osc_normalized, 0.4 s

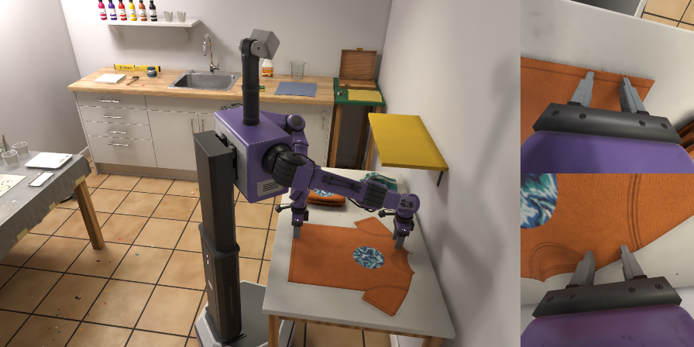R 583 -347 18, 0 0 -100, 58 81 0, 47. L 227 -93 18, 0 0 -100, 58 81 0, 47. Base. Camera -478 -1112 1094, 38 76 -53, 89 -45 0

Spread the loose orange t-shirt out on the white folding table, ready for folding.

[0.002, -0.002, -0.034, 0.000, 0.000, 0.000, 0.00, -0.004, 0.004, -0.025, 0.000, 0.000, 0.000, -0.01, 0.000, 0.000, 0.000]
